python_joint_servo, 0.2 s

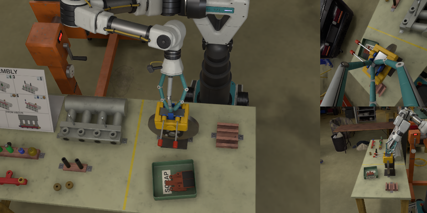R joints 128 53 -101 135 -96 82 82, 455 -138 1033, 52 1 -85, -86 0 -52, 11, tips 0 -12 198, 11 4 198, -12 3 198. Torso joints 294. Camera 1211 54 2319, -50 -16 -85, -17 98 -8
arm.servo_j([2.232, 0.925, -1.761, 2.348, -1.672, 1.431, 1.427])
arm.gripper.move(0.011)
arm.move_thumb(0.000, -0.012, 0.198)
arm.move_index(0.011, 0.004, 0.198)
arm.move_middle(-0.012, 0.003, 0.198)
torso.move(0.294)

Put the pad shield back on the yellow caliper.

arm.servo_j([2.230, 0.929, -1.762, 2.346, -1.671, 1.430, 1.422])
arm.gripper.move(0.000)
arm.move_thumb(0.000, -0.005, 0.197)
arm.move_index(-0.006, 0.000, 0.192)
arm.move_middle(0.005, 0.002, 0.193)
